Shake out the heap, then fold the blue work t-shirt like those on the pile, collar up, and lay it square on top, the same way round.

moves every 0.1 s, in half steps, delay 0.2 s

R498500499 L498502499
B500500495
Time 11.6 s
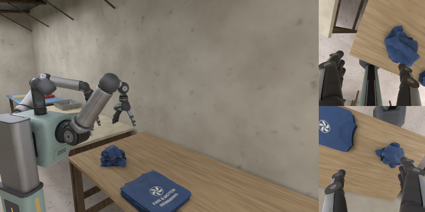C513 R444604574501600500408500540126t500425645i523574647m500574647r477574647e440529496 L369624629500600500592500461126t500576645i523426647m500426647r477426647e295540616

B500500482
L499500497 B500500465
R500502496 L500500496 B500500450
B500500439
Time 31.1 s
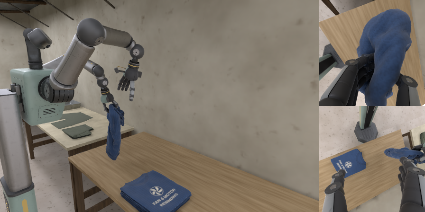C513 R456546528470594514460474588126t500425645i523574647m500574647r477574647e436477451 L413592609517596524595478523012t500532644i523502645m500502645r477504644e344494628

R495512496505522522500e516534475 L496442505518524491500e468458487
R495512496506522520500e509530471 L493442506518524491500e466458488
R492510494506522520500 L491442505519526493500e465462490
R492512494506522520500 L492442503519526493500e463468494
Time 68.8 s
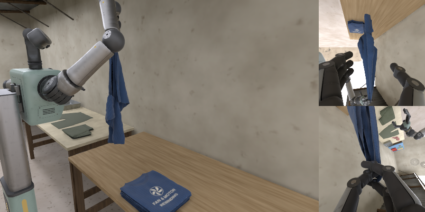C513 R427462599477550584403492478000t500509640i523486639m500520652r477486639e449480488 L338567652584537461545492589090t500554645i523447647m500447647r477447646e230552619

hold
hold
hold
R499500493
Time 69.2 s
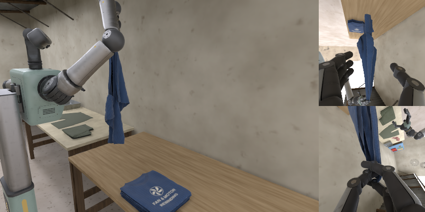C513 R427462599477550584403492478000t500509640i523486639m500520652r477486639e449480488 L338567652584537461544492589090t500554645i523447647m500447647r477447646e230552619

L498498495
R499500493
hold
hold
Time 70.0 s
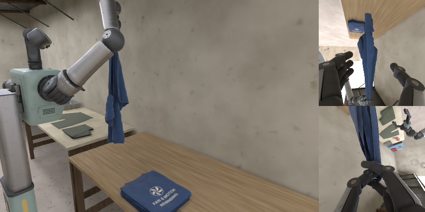C513 R427462599477550584403492478000t500510640i523486639m500520652r477486639e449480487 L338567652584537461545492589090t500554645i523447647m500447647r477447646e229552619

hold
hold
hold
hold
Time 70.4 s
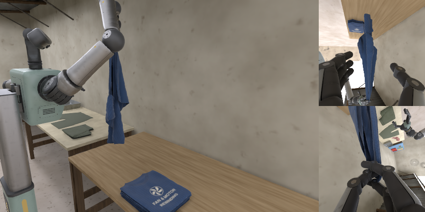C513 R427462598477550584403492478000t500509640i523486639m500520652r477486639e449480487 L338567652584537461545492589090t500554645i523447647m500447647r477447646e229552619

hold
hold
hold
hold
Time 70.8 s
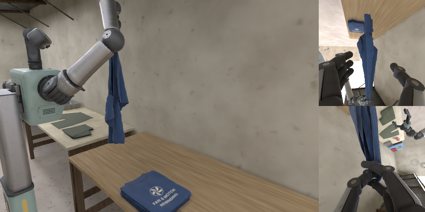C513 R427462599477550584403492478000t500509640i523486639m500520652r477486639e449480487 L338567652584537461545492589090t500554645i523447647m500447647r477447646e229552619

hold
hold
hold
hold
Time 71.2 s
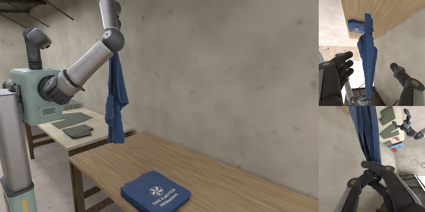C513 R427462599477550584403492478000t500509640i523486639m500520652r477486639e449480487 L338567652584537461545492589090t500554645i523447647m500447647r477447646e229552619

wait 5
Rt500517486
Lt500499500i500501500m500501500r500502500
R501504498500504500500 L503504495t500495500i500505500m500505500r500505500
R503508499498510504500 L507506490500498500500m500508500r500505500
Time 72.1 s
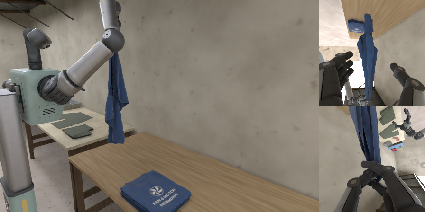C513 R427462599477550584403492478000t500510640i523486639m500520652r477486639e449480487 L338567652584537461545492589090t500554645i523447647m500447647r477447646e229552619

R504512502497516507500 L511508485498498499500i500505500m500505500r500505500e502518496
R507514503496520509500e494492495 L512508484498498499500i500505500m500505500r500505500e501518494
R508516506494524508500e487486490 L515510483498496499500t500498500i500505500m500504500r500505500
R507516503494524508500e487486494 L515512483t500497500i500504500
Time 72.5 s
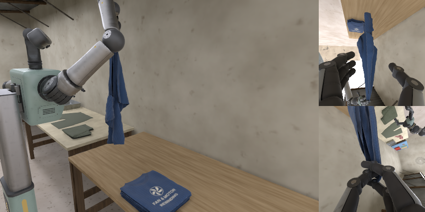C513 R428464600484551584401487489000t500509640i523486639m500520652r477486639e449479487 L340568650585537462543493590079t500550645i523453647m500454647r477453646e229554618

R506516505493524510500e490488502 L516510481498496499500t500496500
R508516506495524511500e488486503 L517510482t500496500
R508516506496524509500e483482499 L517510482498496499500t500498500i500502500m500502500r500502500
R507516503494524508500e481482502 L515510483498496499500t500492500i500505500m500505500r500505500
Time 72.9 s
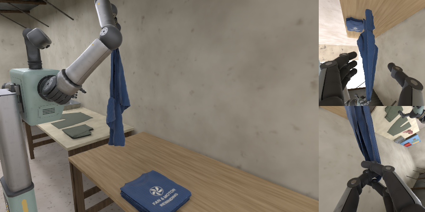C513 R431468602495555584402480507000t500509640i523486639m500520652r477486639e446476487 L344571647586536464541494591073t500547645i523457647m500457647r477456646e229556617

R507514503494524508500e484484510 L513510482498496499500t500498500i500501500m500500499r500501500
R508516506495524511500e482482509 L513510482i500499500m500499500r500499500
R508516506495524511500e476478504 L515510483498498499500
R508516506494526508500e474478508 L517510483498496499500
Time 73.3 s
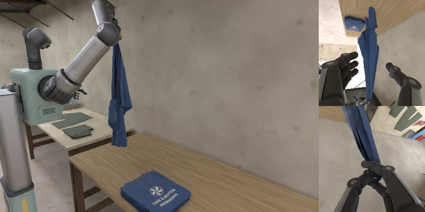C513 R433471604506558581407474526000t500510639i523486639m500520652r477486639e442473488 L347573644587536466539495592068t500544645i523459647m500458646r477459646e229559615

R506514505494524508500e475480510 L515508483498496499500
R506514505493524510500e473478510 L515510483498496499500e495496496
R507514503493524510500e473480511 L515510483e494492495
R507514503496524509500e472480513 L515510483498496499500e495492496
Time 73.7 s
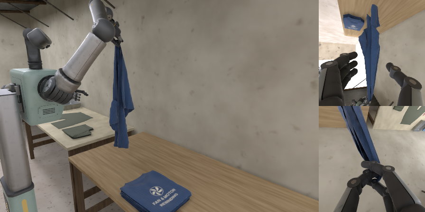C513 R435474606516563576415469543000t500509640i523486639m500520652r477486639e437468490 L351575641588535467536496593069t500544645i523458647m500457647r477458646e228560614

R508516506496524509500e469480514 L515510483e495494496
R508514506495524511500e472482518 L513510482498496499500e496492498
R507514503498522514500 L513510482e496490498
R507514503502518519500 L515508483500496500500e497490501
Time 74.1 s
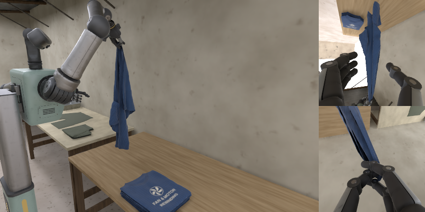C513 R437478608524567570427464559000t500510639i523486639m500520652r477486639e431464493 L354577637589534469534497594069t500544645i523458647m500457647r477458646e227558614

R510514502504516520500 L517508483e497490501
R512514503503514521500e506504505 L515508483498498499500e499490502
R509514504503516521500e503500499 L515510483498498499500e499488502
R507514503503516521500e504504500 L513510482498496499500e498490504
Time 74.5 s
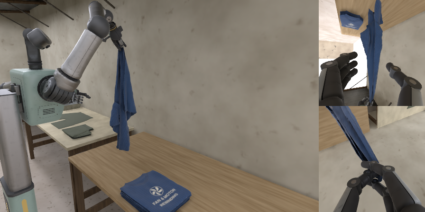C513 R439481609522570568441454566000t500509639i523486639m500520652r477486639e432465495 L358579635589534471532498595069t500544645i523458647m500457647r477458646e227555614

R505512503504514520500 L513508482e500488504
R507512503506514520500 L514508484e501488507
R509512504505516522500 L515508483500498500500e501486507
R509514504503516521500 L515510483498496499500e500488504
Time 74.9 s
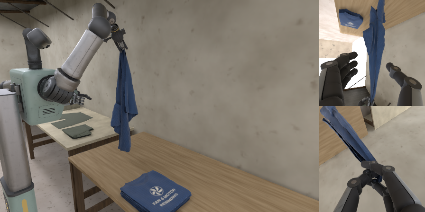C513 R441483611519571568457444571000t500509639i523486639m500520652r477486639e433466496 L361580632590533472530498595069t500544645i523458647m500457647r477458646e227553616

R507512503503516521500 L514508484e503488508
R505512503505516522500 L512508484498496499500e503486508
R507514503505516522500 L512508484e501486507
R507512503504514520500 L515508483501498498500e506488511
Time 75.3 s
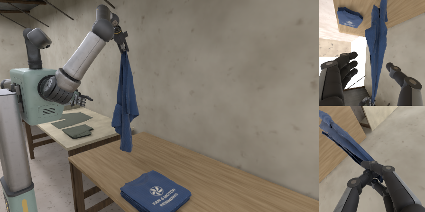C513 R443486612515572568476436573000t500510639i523486639m500520652r477486639e436469498 L364582629591533474528499596069t500544645i523458647m500457647r477457646e228550617

R507514503503516521500 L515510483499498497500e506488511
R507512503503516521500 L512508484498496499500e507484512
R508512502506516520500 L512508484
R506512501506516520500 L512508484500498500500
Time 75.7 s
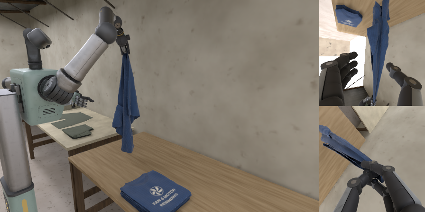C513 R445489614512572568495432573000t500509639i523486639m500520652r477486639e439471499 L367584626592532476526499597069t500544645i523458647m500457647r477457646e229547620

R506510501503514521500 L512508484498498499500
R507512503503514521500 L512508484498496499500
R505512503503516521500 L512508484e512486517
R505512503504516520500 L512508484500498500500e512486517
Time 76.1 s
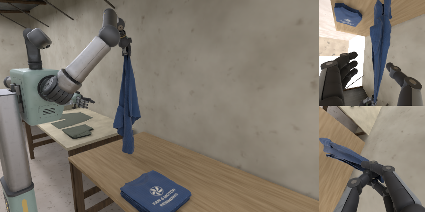C513 R447492615508571569514430570000t500509639i523486639m500520652r477486639e443475500 L370586623592532477524500597069t500544645i523458647m500457647r477457646e231545623

R504508500503512517500 L510506487498498499500e510486516
R504508500503510512500 L507504490
L503504493500498500500
R497500496501502503500
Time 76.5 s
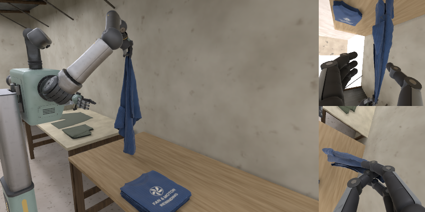C513 R448494616506571570530431566000t500510639i523486639m500520652r477486639e445477500 L373587621592531478523501597069t500544645i523458647m500457647r477457646e233542626

hold
hold
hold
hold
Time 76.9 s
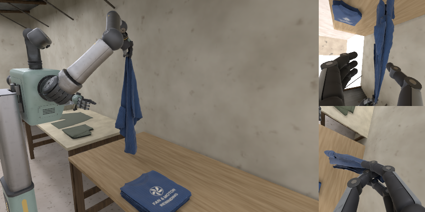C513 R448494616506571571531432566000t500509639i523486639m500520652r477486639e445478500 L373587620593531479522501598069t500544645i523458647m500457647r477457646e233542626

hold
hold
hold
hold
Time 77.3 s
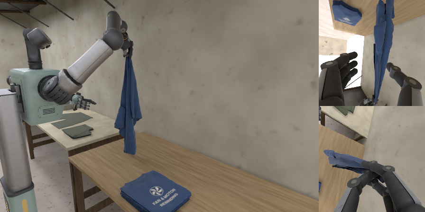C513 R448494616506571571531432566000t500510639i523486639m500520652r477486639e445478500 L373587620593531479522501598069t500544645i523458647m500457647r477457646e233542626

hold
hold
hold
hold
hold
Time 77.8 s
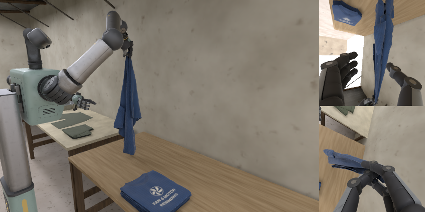C513 R448494616506571571531432566000t500509639i523486639m500520652r477486639e445478500 L373587620593531479522501598069t500544645i523458647m500457647r477457646e233542626

hold
hold
hold
hold
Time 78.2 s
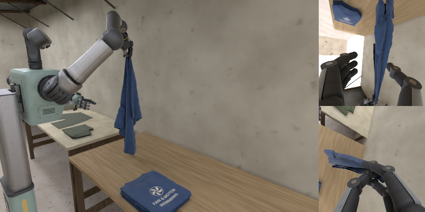C513 R448494616506571571531432566000t500509639i523486639m500520652r477486639e445478500 L373587620593531479522501598069t500544645i523458647m500457647r477457646e233542626

hold
hold
hold
hold
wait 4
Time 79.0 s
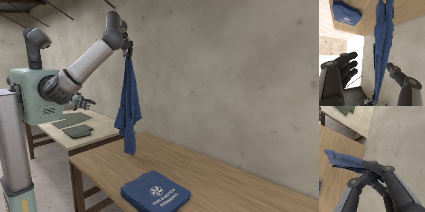C513 R448494616506571571531432566000t500509639i523486639m500520652r477486639e445478500 L373587620593531479522501598069t500544645i523458647m500457647r477457646e233542626

hold
R499500497
R496496500501500503500
R489494504501502507500
R483488508500502513500
R481486511500502518500
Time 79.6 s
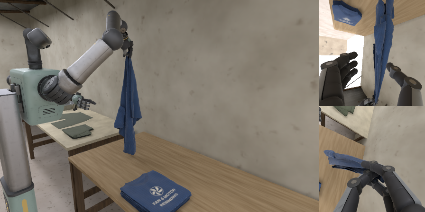C513 R447493617505570571533432565000t500510639i523486639m500520652r477486639e445477501 L373587620593531479522501598069t500544645i523458647m500457647r477457646e233542626

R481484513500504518500
R479484512500504518500
R479482512500504518500
R479484512502504519500
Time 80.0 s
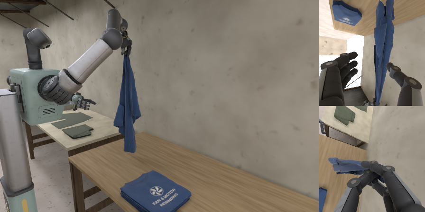C513 R443490621497570571543437564000t500510639i523486639m500520652r477486639e443477506 L373587620593531479522501598069t500544645i523458647m500457647r477457646e233542626

R480484510502504519500
R480484510500504518500
R481484513500504518500
R479484512500504518500
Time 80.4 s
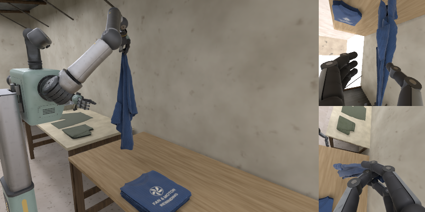C513 R439486624489569572553443563000t500509639i523486639m500520652r477486639e441477510 L373587620593531479522501598069t500544645i523458647m500457647r477457646e233542626

R479484512502504519500
R481484511502504519500
R481484511500502518500
R479484512500502518500
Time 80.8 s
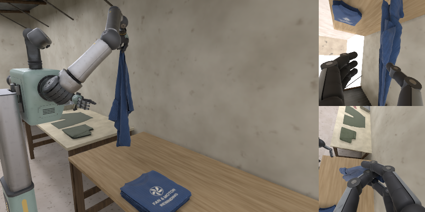C513 R435483628482566573563451560000t500510639i523486639m500520652r477486639e440477514 L373587620593531479522501598069t500544645i523458647m500457647r477457646e233542626

R479484512500504518500
R480486510500504518500
R483488508502504514500
R489490504502502510500
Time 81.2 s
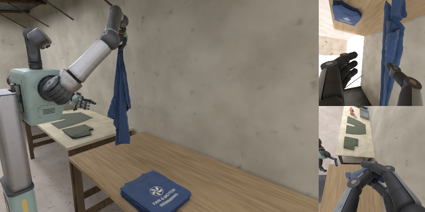C513 R430479631475563573570460559000t500509639i523486639m500520652r477486639e438477518 L373587620593531479522501598069t500544645i523458647m500457647r477457646e233542626

R494494499
R497498496501500503500
hold
hold
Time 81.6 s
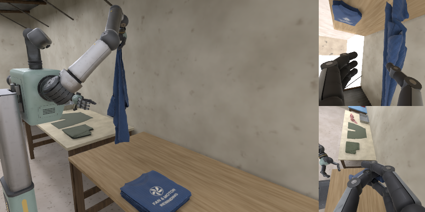C513 R429478632473562574572463558000t500510639i523486639m500520652r477486639e438478519 L373587620593531479522501598069t500544645i523458647m500457647r477457646e233542626

hold
hold
hold
hold
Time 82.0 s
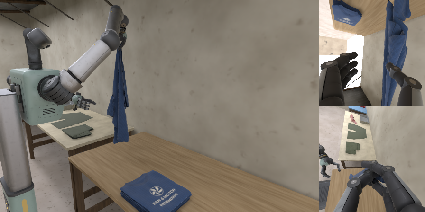C513 R429478632472561574573463558000t500511639i523486639m500520652r477486639e438478519 L373587620593531479522501598069t500544645i523458647m500457647r477457646e233542626

hold
hold
hold
hold
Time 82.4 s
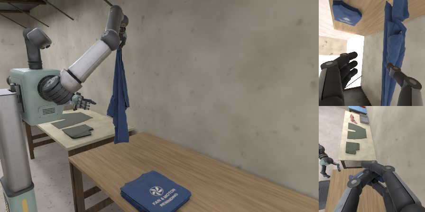C513 R429478632472561574573463558000t500510639i523486639m500520652r477486639e438478519 L373587620593531479522501598069t500544645i523458647m500457647r477457646e233542626

hold
hold
hold
hold
